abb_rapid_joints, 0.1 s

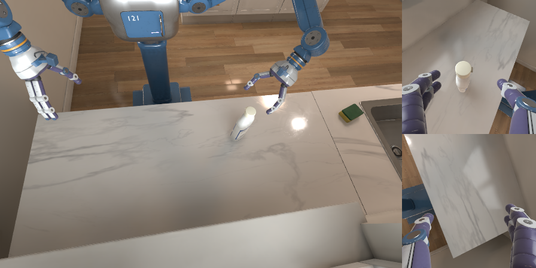R joints 172 12 103 2 -53 12, 539 -231 318, 25 22 -94, 94 -30 18, 126, tips 0 -75 146, 12 74 147, -12 74 147. L joints 164 56 87 -12 -62 12, 554 392 244, 30 -59 -75, -86 -50 5, 104, tips 0 61 146, 12 -60 147, -12 -60 147. Torso joints 774. Camera 939 77 837, -41 13 -90, 15 99 7
T_ROB_R: MoveAbsJ [171.7,12.2,103.0,2.3,-53.2,11.6], vmax, fine, tool0;
T_ROB_R: g_MoveTo 126.1;
T_ROB_R: Set_thumb [0.0,-74.9,145.6];
T_ROB_R: Set_index [11.5,73.6,146.7];
T_ROB_R: Set_middle [-11.5,73.6,146.7];
T_ROB_L: MoveAbsJ [164.0,56.0,87.2,-12.3,-62.3,12.4], vmax, fine, tool0;
T_ROB_L: g_MoveTo 104.1;
T_ROB_L: Set_thumb [0.0,61.3,146.3];
T_ROB_L: Set_index [11.5,-59.9,147.4];
T_ROB_L: Set_middle [-11.5,-59.9,147.4];
Set_torso [774.3];

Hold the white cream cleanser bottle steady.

T_ROB_R: MoveAbsJ [171.7,12.3,103.0,2.2,-53.2,11.6], vmax, fine, tool0;
T_ROB_L: MoveAbsJ [158.5,60.7,81.5,-6.4,-65.4,-1.6], vmax, fine, tool0;
T_ROB_L: g_MoveTo 108.0;
T_ROB_L: Set_thumb [0.0,63.6,145.5];
T_ROB_L: Set_index [11.5,-61.9,146.9];
T_ROB_L: Set_middle [-11.5,-61.9,146.9];
